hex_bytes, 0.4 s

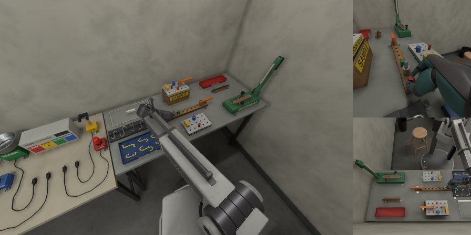R -59 734 621, 14 82 56, 97 -1 -23, 0, tips 15 37 121, 15 65 122, 7 36 86, -9 31 78, -18 32 70. Base. Camera 784, 0 78 63, 100 0 0

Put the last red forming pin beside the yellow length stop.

8318027CB800800800FFF8038487DB81478F7E68017DF7C68027F57CC8097E87AD800800800
